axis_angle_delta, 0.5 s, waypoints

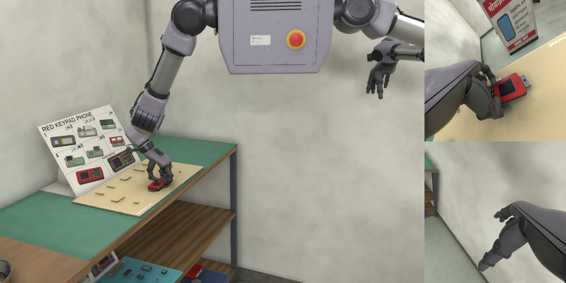R 457 -443 344, 0 0 -100, 100 0 0, 96, tips 15 -12 123, 26 105 124, 5 106 125, -16 106 122, -40 102 103. L 334 399 19, 0 0 -100, 23 97 0, 15, tips 16 -26 107, 23 -67 108, 5 -44 74, -11 -40 66, -27 -38 59. Base. Camera -1131 97 648, 95 6 -30, 6 -100 -2

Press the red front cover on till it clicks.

right position: -0.1 -0.1 0.1; rotation: -0.94 0.35 0.02 0.1
left position: 0.8 -1.1 2.4; rotation: -0.81 -0.15 0.57 0.3; gripper: 5.1; thumb: -0.1 2.2 0.9; index: 0.2 -2.3 1.1; middle: 0.0 -0.1 0.0; ring: 0.0 0.0 0.0; little: 0.0 0.0 0.0
base: 0.0 0.0 0.0
